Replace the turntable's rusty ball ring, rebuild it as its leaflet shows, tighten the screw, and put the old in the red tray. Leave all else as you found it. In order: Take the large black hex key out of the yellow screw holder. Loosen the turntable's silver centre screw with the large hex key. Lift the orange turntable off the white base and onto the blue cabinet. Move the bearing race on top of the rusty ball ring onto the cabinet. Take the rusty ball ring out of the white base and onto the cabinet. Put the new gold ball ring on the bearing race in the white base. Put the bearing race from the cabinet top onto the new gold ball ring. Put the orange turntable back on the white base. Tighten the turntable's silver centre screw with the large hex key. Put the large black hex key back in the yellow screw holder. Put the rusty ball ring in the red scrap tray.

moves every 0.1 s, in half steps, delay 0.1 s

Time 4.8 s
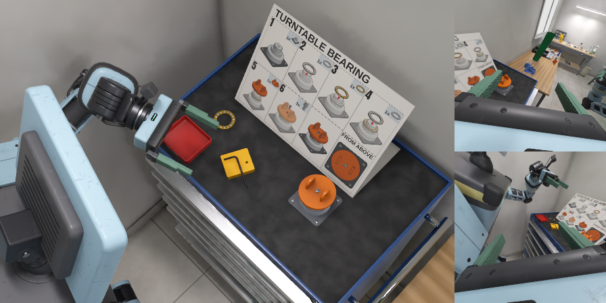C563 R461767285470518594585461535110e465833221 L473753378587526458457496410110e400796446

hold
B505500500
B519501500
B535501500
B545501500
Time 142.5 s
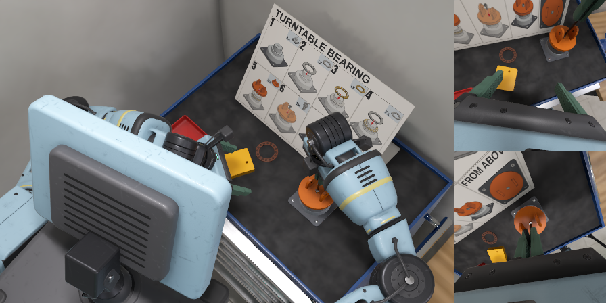C563 R536799381501600500550499414005e562756310 L489805390557581516527500404106e393783415

R496502502498386502500
R496502502498388502500
R496500502500388502500
R496500500500386500500
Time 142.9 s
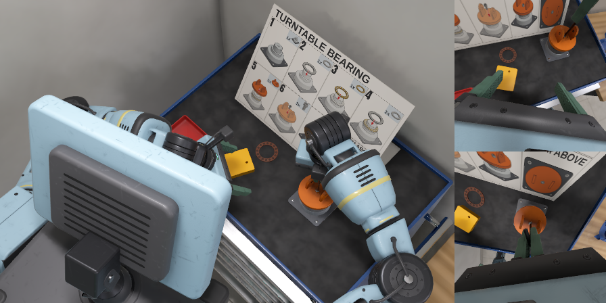C563 R535800381500600500598499479005e561756311 L489805390557581516527500404106e393783415

R496500500498386500500
R496500500498386500500
R496500498498388502500
R496502496498388502500e502496496
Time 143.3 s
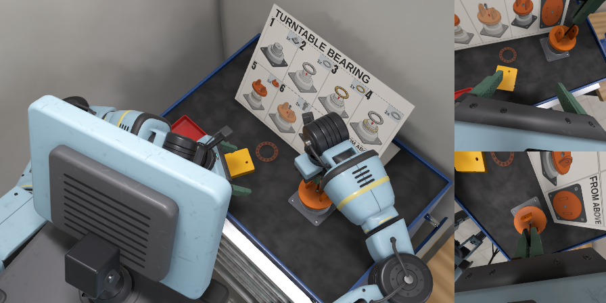C563 R534800381500600501574499567005e561757310 L489805390557581516527500404106e393783415

R498502496498386500500
R500500496498386500500
R500500496498388502500
R500500496498388502500
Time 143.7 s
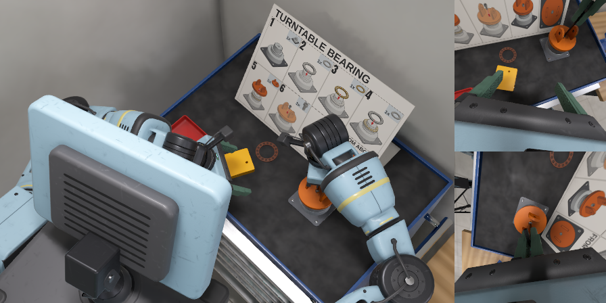C563 R534800380500600501499499600005e562757310 L489805390557581516527500404106e393783415

R500500496498394500500
R500502498498432500500
R500506500
R500510500500496500500
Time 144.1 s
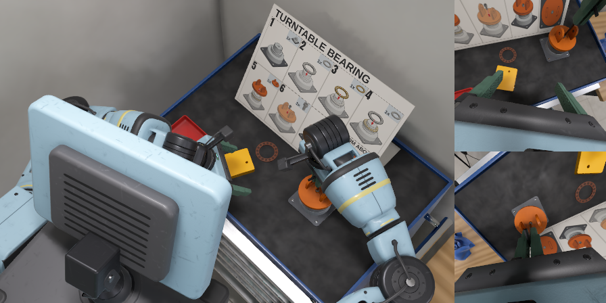C563 R534800380499600500451500587005e562757309 L489805390557581516527500404106e393783415

R500512500
R500508500
hold
hold
R500506500500522500500
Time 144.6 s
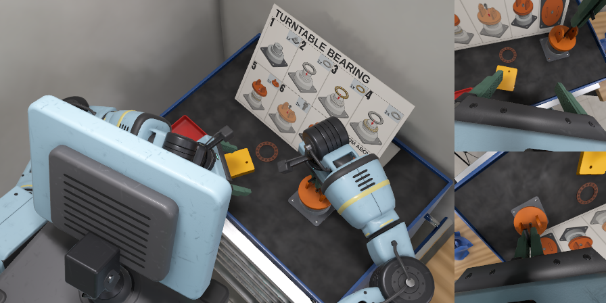C563 R534802380500600500451500587005e562758309 L489805390557581516527500404106e393783415

R500510502502548500500
R500512504502574500500
R500514504500592500500
R500514504500600500500
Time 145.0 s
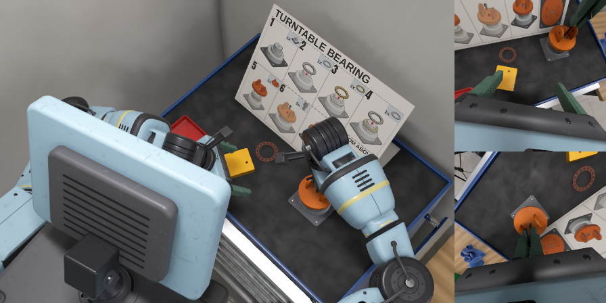C563 R534802380500600501480499598005e562758309 L489805390557581516527500404106e392783415

R502514504502602500500e500500500
R502514504502602500500
R504514502502602500500
R504514502502604500500
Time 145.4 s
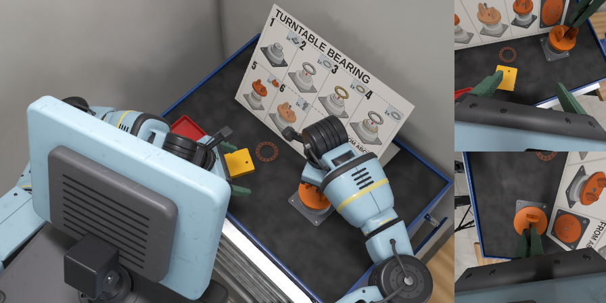C563 R534802381500600501550499586005e562758310 L489805390557581516527500404106e392783415

R504514502500604500500
R504514502500602500500
R504514500500598498500
R502512500500576498500
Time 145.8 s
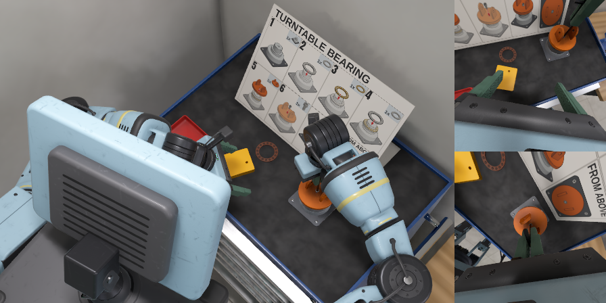C563 R534802382500600500595500530005e561758310 L489805390557581516527500404106e392783415

R502512498500550500500
R502512498500538500500
R502512498500536500500e502498498
R500512500500536500500
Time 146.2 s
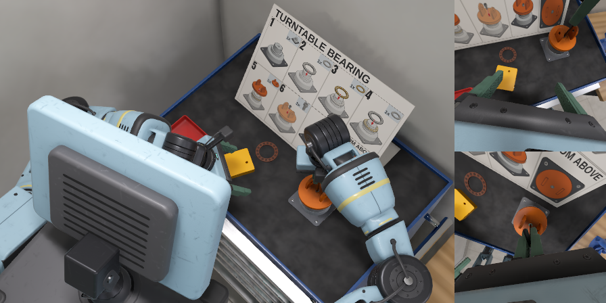C563 R535802381500600501599500485005e562758310 L489805390557581516527500404106e392783415

R500512500498536500500
R500512498498536500500
R500512498500536500500
R500512498500536500500
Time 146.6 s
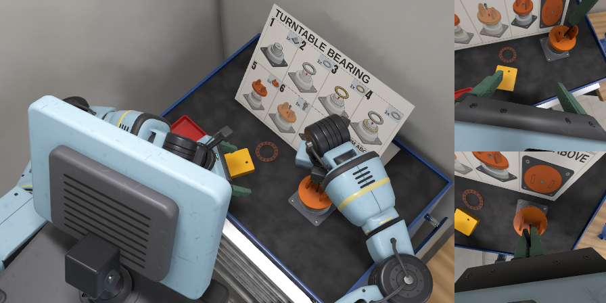C563 R535802381501600500593500464005e562758310 L489805390557581516527500404106e393783415

R500512498500536500500
R500512498500536500500
R500512500500536500500
R500512500498536502500
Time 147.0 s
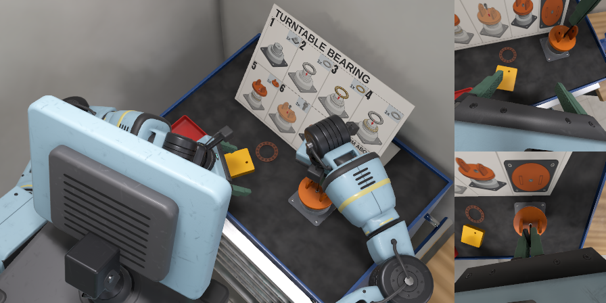C563 R535802381501600501580500439005e562758310 L489805390557581516527500404106e393783415

R500512498500536502500
R500512498500536500500
R500512498500536500500
R500512498500536500500
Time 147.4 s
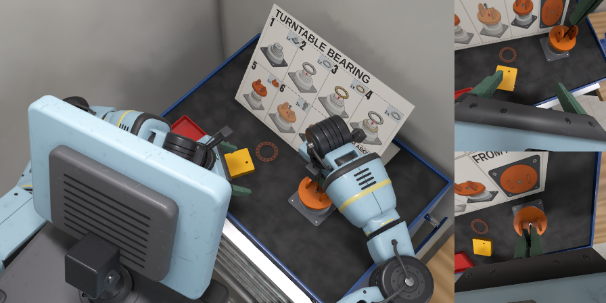C563 R536802381501600500562500422005e562758310 L489805390557581516527500404106e393783415

R500512498500538500500
R500512498500538502500
R498512500500536502500
R500500502500488500500
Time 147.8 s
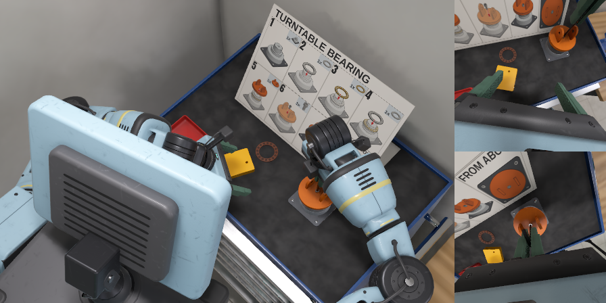C563 R536802381501600500544500410006e562758310 L489805390557581516527500404106e393783415

hold
hold
hold
hold
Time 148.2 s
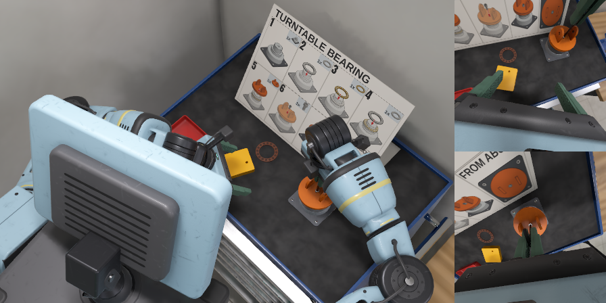C563 R536802381501600500549500413005e562758310 L489805390557581516527500404106e393783415

R502478500502500500500 L500502500500500500460
R502456500504496502500 L500502500500500500460
R498432500517480507500 L500502500500500500460
R490432499531466514500 L498502502500504500460
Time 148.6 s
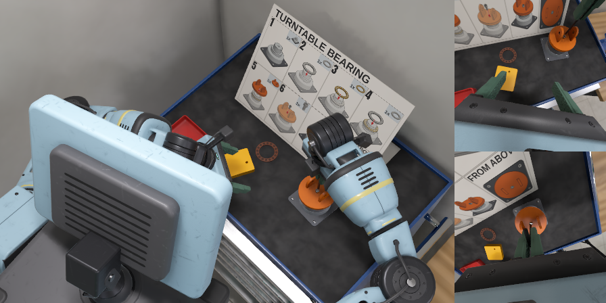C563 R536797381500600502550502413005e562756309 L489805390557580516527500404087e393783415

R467452514541458515500 L495494514504520500460
R439484531543456513500 L490486527510536499466
R423502542543458509500 L483482541512548497500
R420506546546460507500 L481478545514556495500
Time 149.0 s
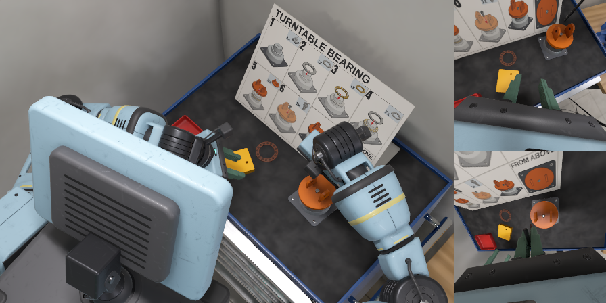C563 R529787384487595528571528435005e566757302 L488803393559580511513504401029e388782416

R420508544548460504500 L481476545517558491500
R420510544550462502500 L483478543519556487500
R420512546552464500500 L483478543519556485500
R418512546552466498500e492546505 L481478543519554483500
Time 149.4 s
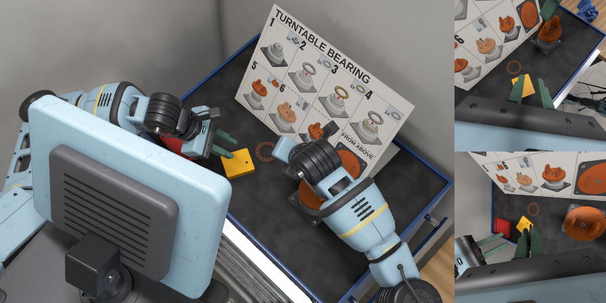C563 R513788394474581553584546471005e566766302 L484798402565576494473516405024e376778416

R422512546553472494500e487546511 L481478545519554481500
R427512541549476494500e483548515 L485480543522550480500
R441512532538482495500e485544513 L496490532520542479500
R462508521526488496500 L507502519515532483500
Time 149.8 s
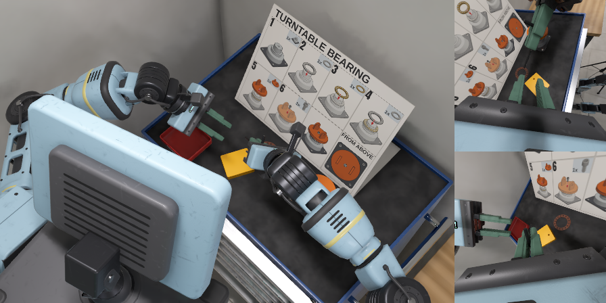C563 R497791403463559572588547507005e563776304 L480794411569569478443534425024e369778416

R481506511514494499500 L514512507509518491500
L516512499
L512510495
L506506496
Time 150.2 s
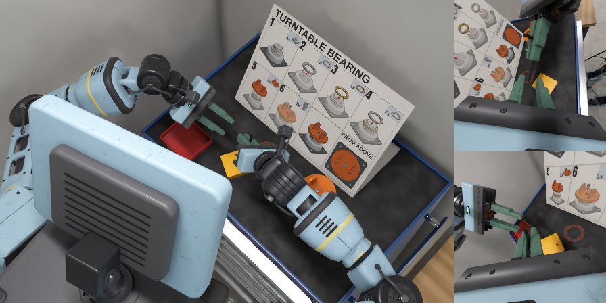C563 R492791406460549577588543518005e561780306 L483795414571565472435544437024e372781415

hold
hold
hold
L508510497
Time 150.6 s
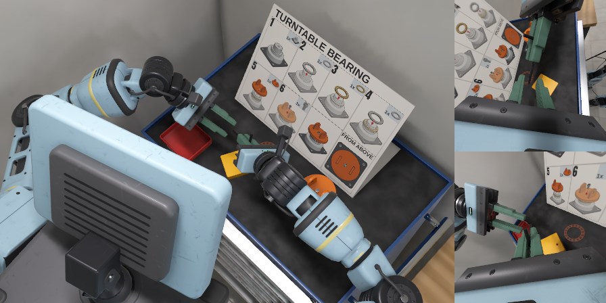C563 R492792406460550577588544518005e561780306 L483796413571565473435543437024e372781415

L518520495
L523524494
L520520496
L512512499
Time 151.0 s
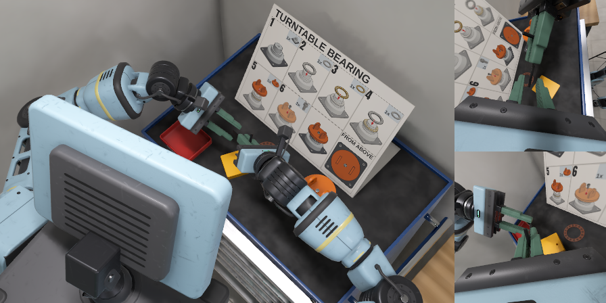C563 R492792406460550577588544518005e561780306 L487800412571565473435543437024e375783415

L504504498
hold
hold
L500500500500500500476
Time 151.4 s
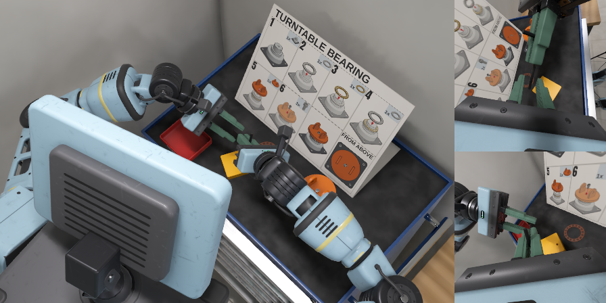C563 R492792406460550577588544518005e561780306 L488800412571565473435543437024e376784415

hold
hold
hold
hold
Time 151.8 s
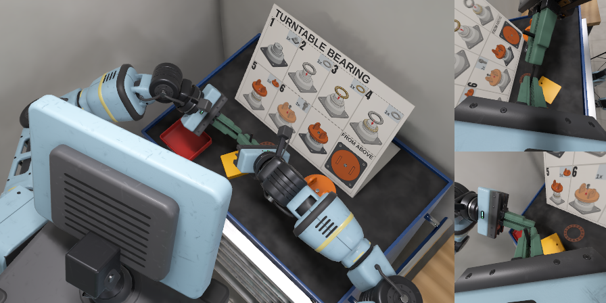C563 R492792406460549577588543518005e561780305 L488800412571565473436543437004e376784415

hold
R498500500500498500525 L500500500500502500500
hold
R500500500 L500500500
hold
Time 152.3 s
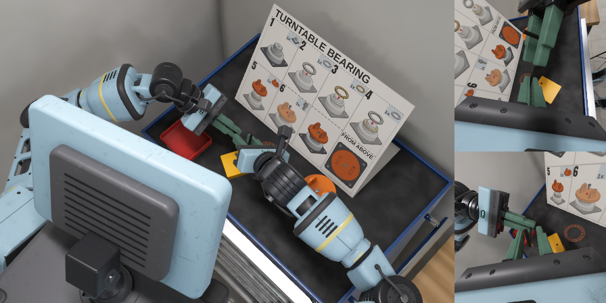C563 R491792406460549577588543518030e561780306 L488800412570565472435543438004e376784415

hold
hold
R509490485500502500530 L495508512
R519480467 L488514521498498500500
R530470450498500498500 L489518519492488505500
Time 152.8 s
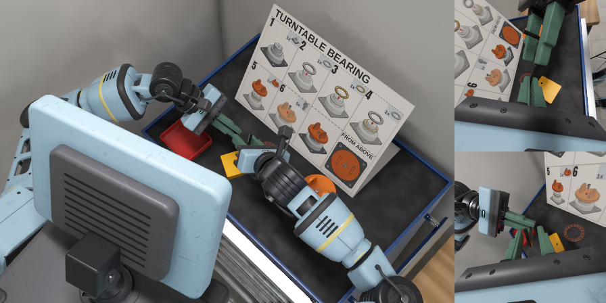C563 R492791405460549577588543518030e562780304 L487801413570565472435543437004e375784415

R537464439496500496500 L493518510485478513500
R551472436491504487500e528456442 L500516496479466518500
R565488439486508477500e526450448 L503514484472456522500
R573494443482510471500e520450453 L506512480468450522500
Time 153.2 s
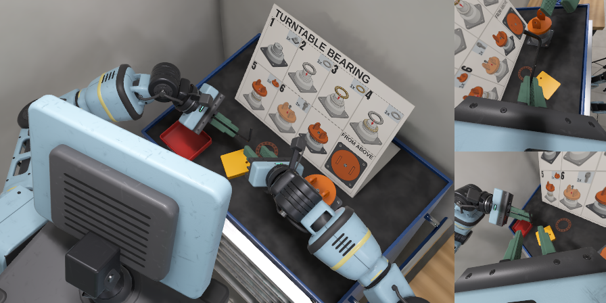C563 R502784391465555576591538514046e569770290 L486805415569569477446528421004e374783415

R573500443480512468500e515456457 L506514480468450522500
R573496443480512468500 L505508482471448518500
R571500443480510470500 L506514480471448518500
R559498456484508475500 L506514478471446516500
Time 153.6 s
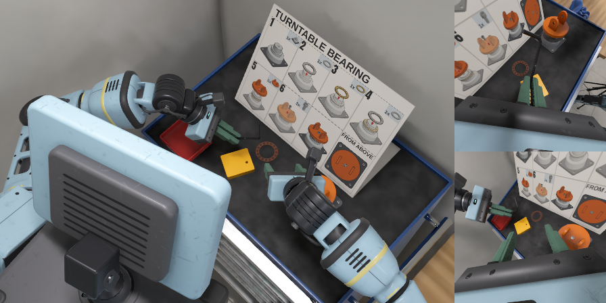C563 R517784379486571569598518503060e572762281 L487808411565575487478502403004e377782415

R540496469489506481500 L506510480471446514500
R521498486 L505512482471444514500
R506500496496502498500 L505512482473444512500
L506510480475444510500
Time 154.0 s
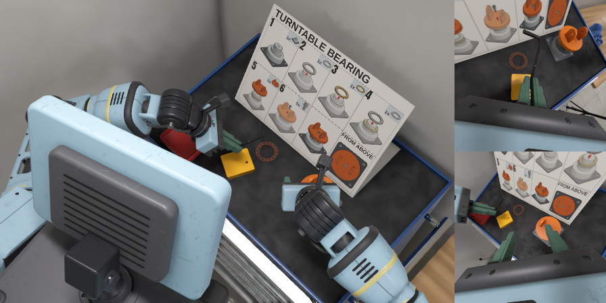C563 R524783373496576565600507499060e572760278 L488810407561579495513483402004e380783415

R500500500500500500500 L506510480475444508500
L506512480475442506500
L506512480476442504500
L504510480478442502500
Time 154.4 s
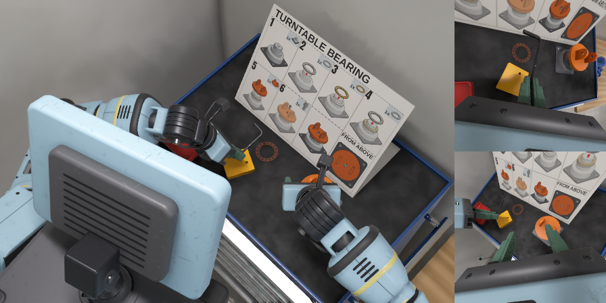C563 R524783373496576564600507498060e572760279 L489812403556583505553469421004e385786414

L503510482478442502500
L505512482478440500500e533516492
L506510480480440498500
L506510480482440497500
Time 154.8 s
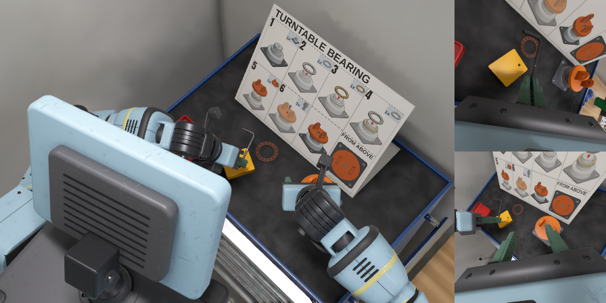C563 R524783373496576564600507498060e572760279 L490815399551585515580459457004e392790412

L506510480482440495500
L506516480483440493500
L505520482485442491500
L503532486489454491500
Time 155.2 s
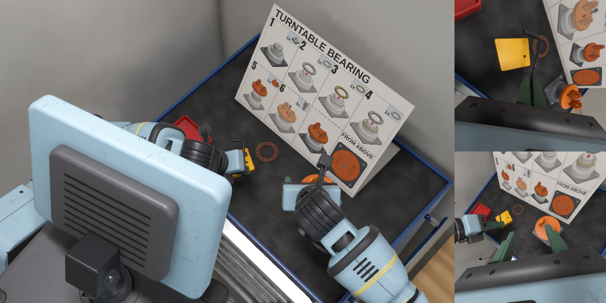C563 R524783373496576564600507498060e572760279 L491817395545586525588453501004e400796409

L503542490492470495500
L500538494496484498500
L500526498
L500514500
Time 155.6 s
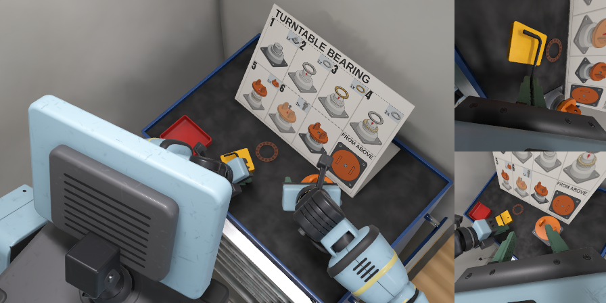C563 R524783373496576564600507498060e572760279 L492825392542586531583450525004e402802404

L500508502
hold
L500502500
hold
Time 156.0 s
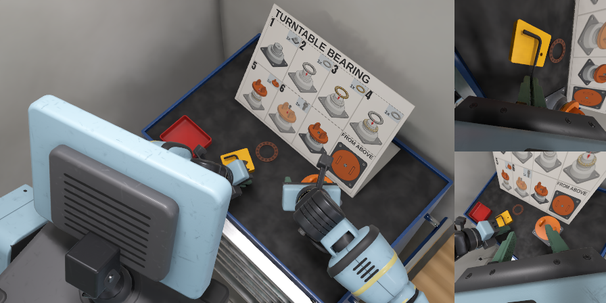C563 R524783373496576564600507498060e572760279 L492827392542585531583450525004e401803404

hold
L500508502
L500514504
L500516502
L500512500
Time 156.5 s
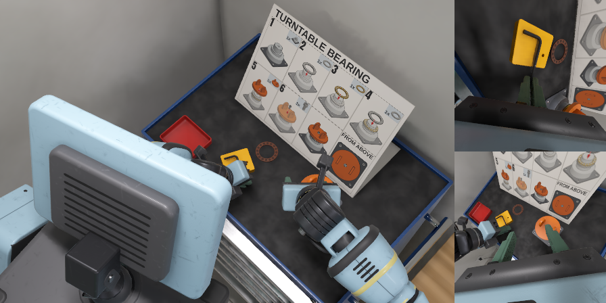C563 R524783373496576564600507498060e572760279 L492829393542585531583450525004e401804403

hold
hold
L500502500500500500514
L500502500500500500511
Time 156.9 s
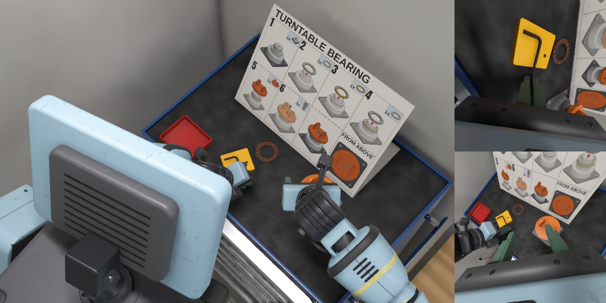C563 R524783373496576564600507498060e572760279 L492830393542585531583450525004e400805403

hold
L500498502
hold
hold
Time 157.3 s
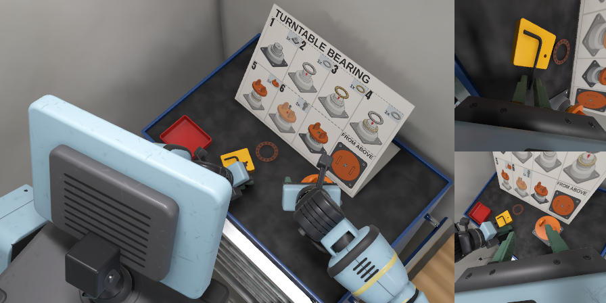C563 R524783373496576564600507498060e572760279 L492830393542585531583450525015e400805403

hold
L496494498
L492486493
L489476491
L487474491
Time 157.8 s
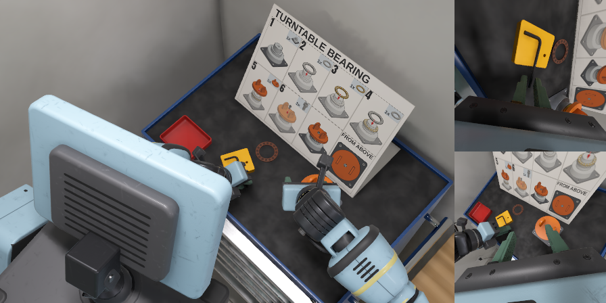C563 R524783373496576564600507498060e572760279 L491828392542585531583450525015e400804403

L490482493
hold
hold
hold
L502482502500502500540
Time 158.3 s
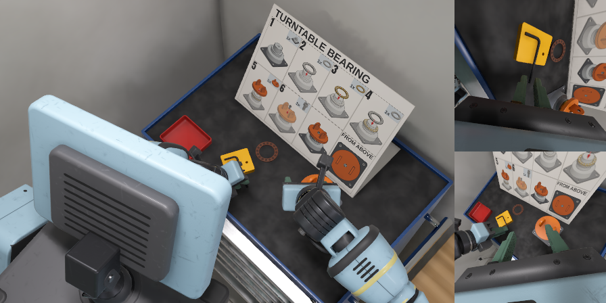C563 R524783373496576564600507498060e572760279 L489825391542585531583450525015e400803404

L504468504504508502540
L513472517514524507540
L520488530521542514540e500456524
L525496540525550516532
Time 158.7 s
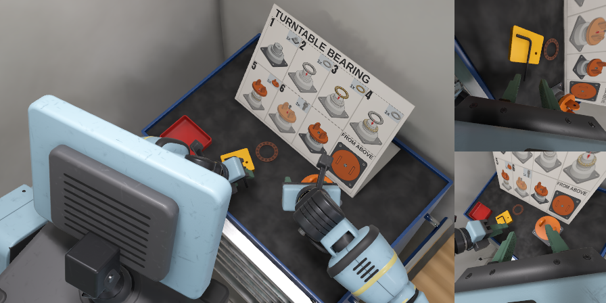C563 R524783373496576564600507498060e572760279 L491820393543585531587452511053e402797407

L525498542527554514500
L525500540529554514500
L525498538529552516500
L527498538529552516500
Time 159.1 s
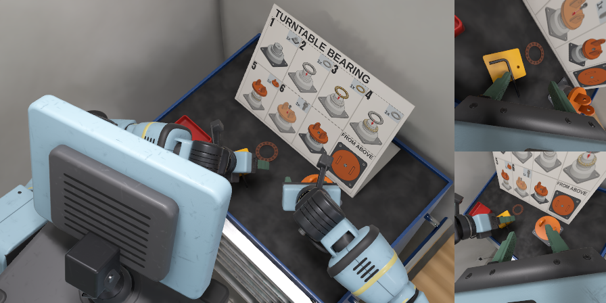C563 R524783373496576564600507498060e572760279 L496820401545584531589463473078e401791410

R500500500 L527498538531554514500
L525500540531554514500
L523500538529552514500
L521504534525544514500
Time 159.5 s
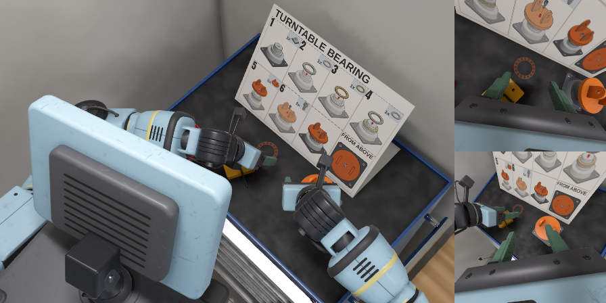C563 R524783373496576564600507498060e572760279 L501820410547583531573483434078e402784413

L518512525521534512500
L511516515514520505500
L504514506506508500500
L500510502
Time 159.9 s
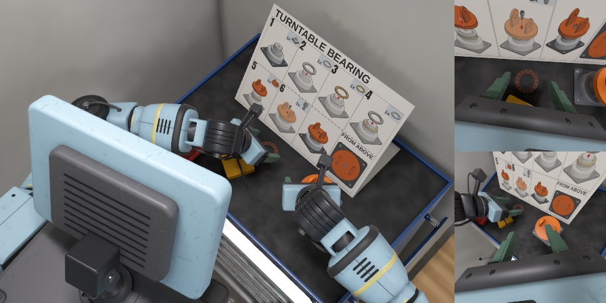C563 R524783373496576564600507498060e572760279 L505822415549581531554500416078e403781413

L500506500
L500504498
hold
hold
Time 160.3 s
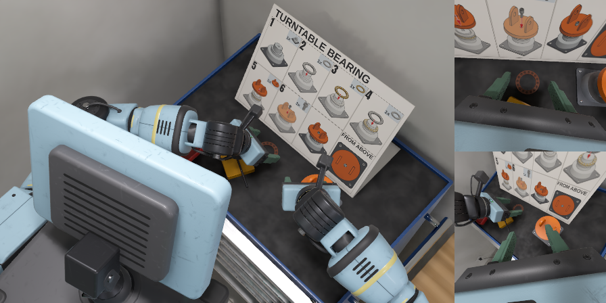C563 R524783373496576564600507498060e572760279 L505823416549581531554500416078e403782413

hold
L506518506
L511536511
L509542509e506512496
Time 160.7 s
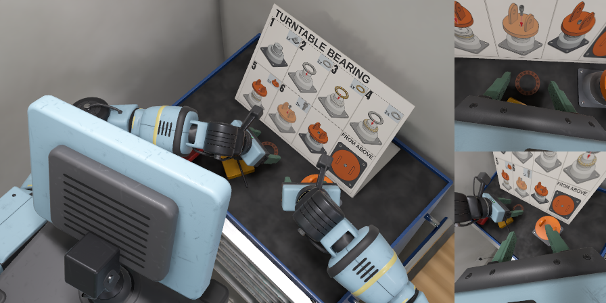C563 R524783373496576564600507498060e572760279 L506826416549581531554500416078e403782413

L504530504
L500516502
hold
hold
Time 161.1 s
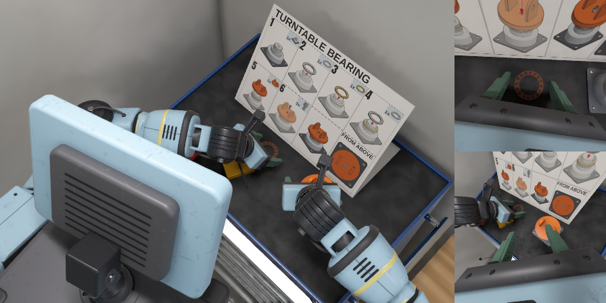C563 R524783373496576564600507498060e572760279 L507831417549581531554500416078e404784412

hold
L500500500500500500473
hold
hold
hold
